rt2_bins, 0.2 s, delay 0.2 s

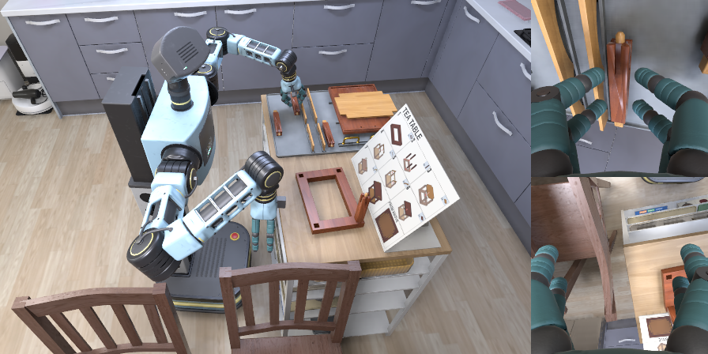R 326 -345 237, 0 0 -100, 0 100 0, 112, tips 19 -66 131, 19 66 131, -19 66 131, -19 -66 131. L 405 435 64, 20 17 -97, -96 -16 -22, 27, tips 19 22 131, 19 -22 131, -19 -21 131, -19 22 131. Base. Camera 369 -906 1076, -5 66 -75, 100 7 0

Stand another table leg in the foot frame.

0 128 128 128 128 128 128 0 128 128 128 128 128 128 128 128 128 128 128 128 128 128 128 128 128 128 192 128 128 128 128 128 128 128 128 128 128 128 128 128 128 128
